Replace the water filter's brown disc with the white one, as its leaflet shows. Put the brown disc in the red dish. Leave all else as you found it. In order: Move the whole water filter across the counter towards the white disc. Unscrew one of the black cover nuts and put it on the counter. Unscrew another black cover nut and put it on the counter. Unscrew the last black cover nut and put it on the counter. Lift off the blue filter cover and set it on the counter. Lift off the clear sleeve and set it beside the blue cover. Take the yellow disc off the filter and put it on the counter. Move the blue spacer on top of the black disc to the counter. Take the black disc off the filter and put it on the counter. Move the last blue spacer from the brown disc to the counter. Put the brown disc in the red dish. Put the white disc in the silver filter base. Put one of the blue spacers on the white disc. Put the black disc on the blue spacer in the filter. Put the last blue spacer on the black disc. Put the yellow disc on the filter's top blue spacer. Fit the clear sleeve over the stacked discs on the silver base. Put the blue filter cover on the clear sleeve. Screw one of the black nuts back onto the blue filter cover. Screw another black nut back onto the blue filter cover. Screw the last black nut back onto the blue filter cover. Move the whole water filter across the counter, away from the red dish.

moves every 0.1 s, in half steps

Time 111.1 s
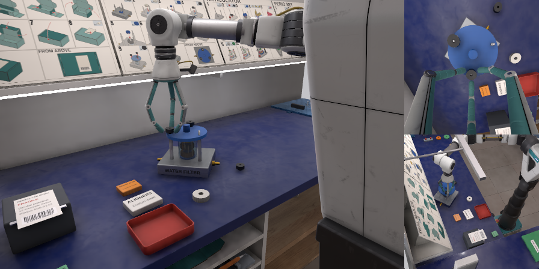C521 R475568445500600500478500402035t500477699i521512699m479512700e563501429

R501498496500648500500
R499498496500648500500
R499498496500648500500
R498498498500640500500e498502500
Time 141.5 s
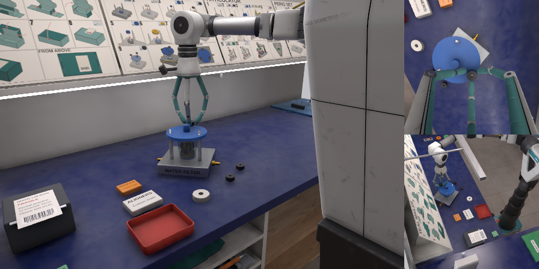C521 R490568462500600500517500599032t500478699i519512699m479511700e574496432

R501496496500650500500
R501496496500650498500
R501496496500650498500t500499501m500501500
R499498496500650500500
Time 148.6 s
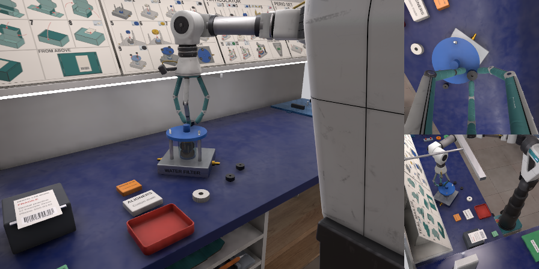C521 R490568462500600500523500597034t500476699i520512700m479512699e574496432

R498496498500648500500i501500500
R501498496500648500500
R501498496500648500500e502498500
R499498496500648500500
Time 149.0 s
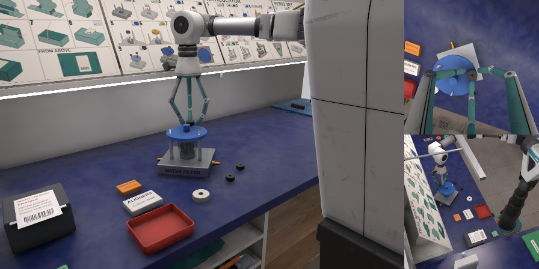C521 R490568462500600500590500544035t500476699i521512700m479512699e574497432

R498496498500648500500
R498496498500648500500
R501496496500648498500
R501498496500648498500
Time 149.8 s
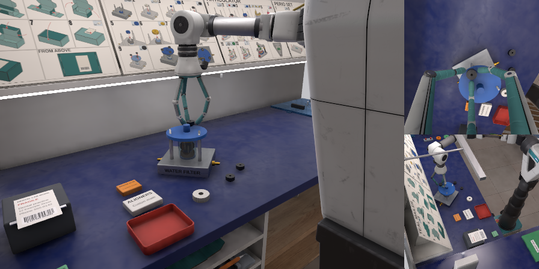C521 R490568462500600500526500403035t500476699i521512700m479512699e574498432

R501498496500648500500
R501496496500648500500
R499496496500648500500
R499496496500648500500
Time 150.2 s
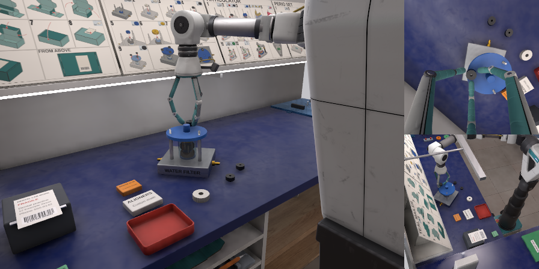C521 R490568462500600500442500419035t500476699i521512700m479512699e574499432

R501498496500648500500
R500498498500648500500
R500498498500620500500
R498498498500574500500
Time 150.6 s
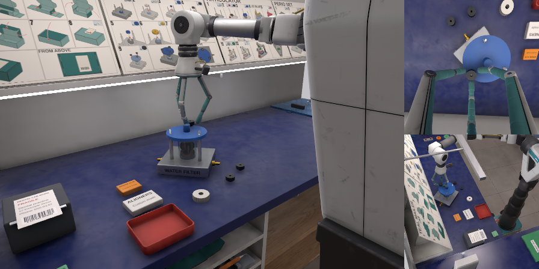C521 R490568462500600500400500491035t500476699i521512700m479512699e574500431

R499496496
hold
R501496496
hold
hold
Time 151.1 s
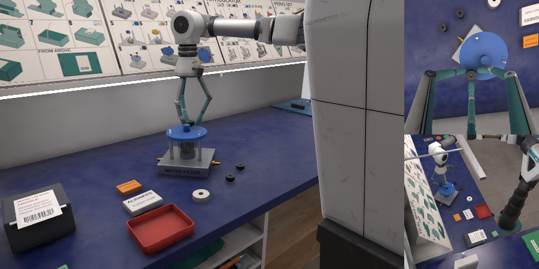C521 R490568462500600500400500504035t500476699i521512700m479512699e574500431

hold
R500498498
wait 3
R501498496t500503500i497498500m502499500
R501498496500498500500t500505500i495497500m504498500
R501498496500494500500
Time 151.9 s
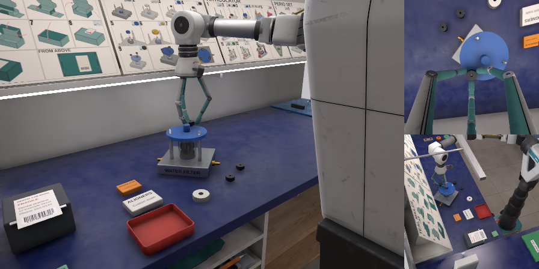C521 R490568462500600500400500503028t500480699i517510700m482510699e574500431

R499498496500492500500t500505500i495497500m504498500
R498498498500490500500t500505500i495497500m504498500
R498498498500488500500t500505500i499500500m500501500
R500496498500478500500t500504498i494496497m506497498
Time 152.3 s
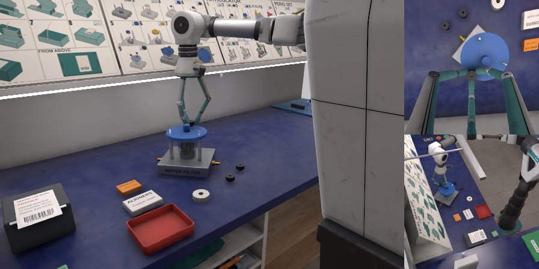C521 R490568462500600500400500497024t500483700i516510700m483510700e574500431

R500498498500440500500t500509496i487492494m512493495
R498498498500398500500t500513495i481488492m518489493
R498496498500366500500i482489493m517491494
R498496498502354500500i483489493
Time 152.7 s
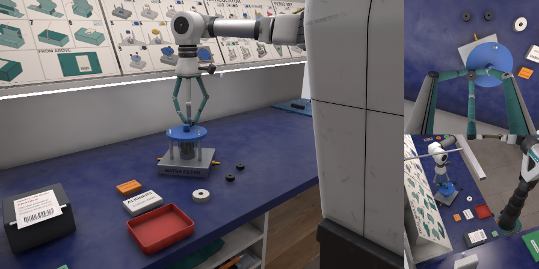C521 R490568462500600499419500442021t500483699i514509699m485509699e574500431

R498496498502350500500t500509498i489492496m510494497
R499496496502350500500t500510497i487490495m512493496
R499496496500350500500t500512496i485489494m513492495
R499496496500350500500t500514495i483488493m516491494
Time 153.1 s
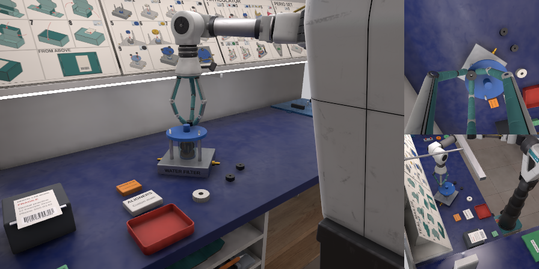C521 R490568462500600500495500400022t500483699i514509699m485509699e574499432

R499496496500350500500
R499496496500350500500t500513496
R499496496500350500500m515491494
R499496496500350500500
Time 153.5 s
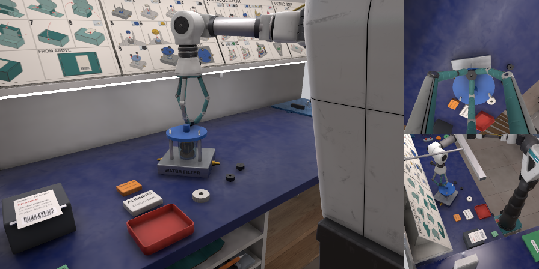C521 R490568462500600500574500433021t500483699i514509699m485509699e574498432

R499496496500350500500
R499496494500350500500
R499496494500350500500
R499496494500350500500
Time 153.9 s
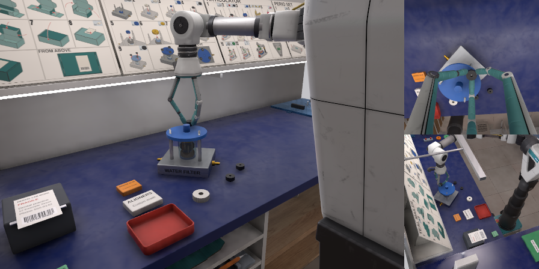C521 R490568462500600500599500516021t500483699i515509699m485509699e574497432

R499496494500350502500
R501496494500350500500
R501496494500350500500i484487493m514490494
R501496494500350500500
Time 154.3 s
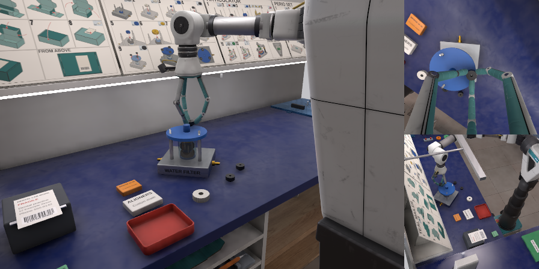C521 R490568462500600500549500587021t500483699i515509699m485509699e574496432

R501496496500350500500
R501496496500350500500
R501496496500350500500
R501496496500358500500
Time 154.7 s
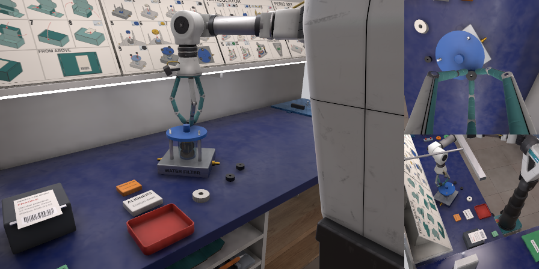C521 R490568462500600500463500593021t500483699i515509699m484509699e574496432

R501496496500400500500
R501496496500448498500
Rt500509498i490491496m510493497
hold
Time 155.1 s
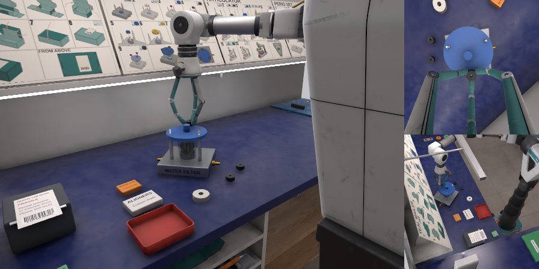C521 R490568462500600500435500576022t500483699i515508699m484509699e574495432

R501496496500500500500
Rt500507498i492493497m508495497
R503496496500504500500t500502499i497498499m503498499
R501496496500508500500t500499500i501500500m499500500
R501498496500522500500t500499500i501500500m499500500
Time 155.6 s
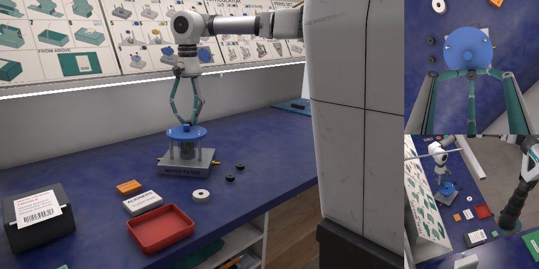C521 R490568462500600500437500578025t500482699i516510700m483510699e574495432

R501498496500540500500t500498500i501500500m498500500
R501498496500578500500t500497500i502501500m498501500
R500496498500612500500t500496500i503502500m497501500
R500496498500636500500
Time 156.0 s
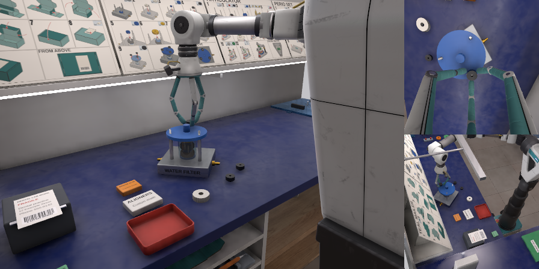C521 R490568462500600500480500598031t500478699i519511700m480511699e574496432

R500496498500644500500t500498500i502501500m499501500
R499498496500648500500i501501500
R499498496502648500500t500499500
R499498496502648500500e496498501
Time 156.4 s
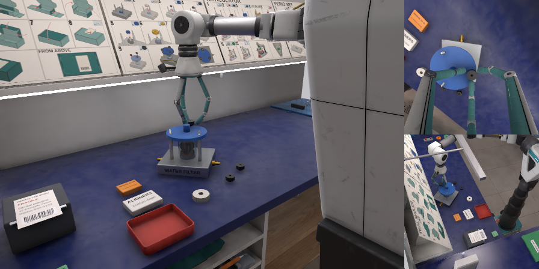C521 R490568462500600500563500578034t500477699i520512700m480511699e574497432

R501496496500648500500
R500496498500648500500
R500496498500648500500
R498498498500646500500
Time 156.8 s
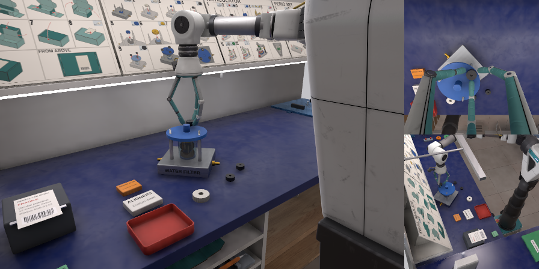C521 R490568462500600500600500501034t500476699i520512700m480511699e574496432

R499498496500646500500
R499498496500648500500
R501498496500648498500
R501496496500648498500
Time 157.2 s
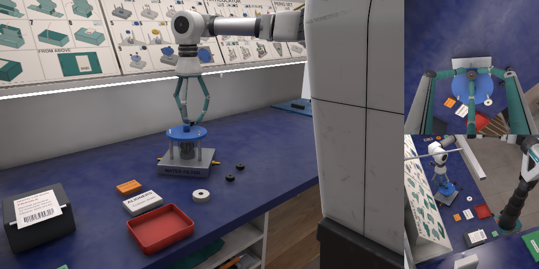C521 R490568462500600500565500424034t500476699i520512700m480511699e574497432

R501498496500648500500
R499498496500648500500
R501498496500648500500
R498496498500646500500
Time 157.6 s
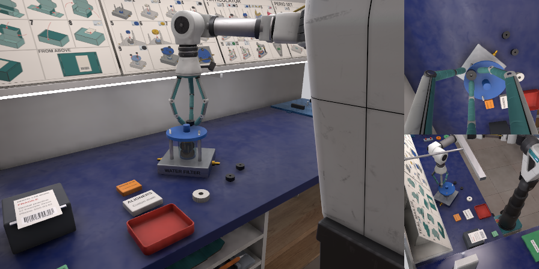C521 R490568462500600500482500402034t500476699i520512700m480511699e574498432

R498496498500646500500
R501496496500648498500
R501498496500648498500
R501498496500648500500
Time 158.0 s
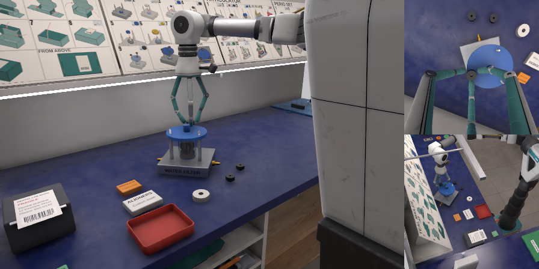C521 R490568462500600500413500451034t500476699i520512700m480511699e574499431

R498498498500640500500
R500496498500598500500
R498496498500552500500
hold
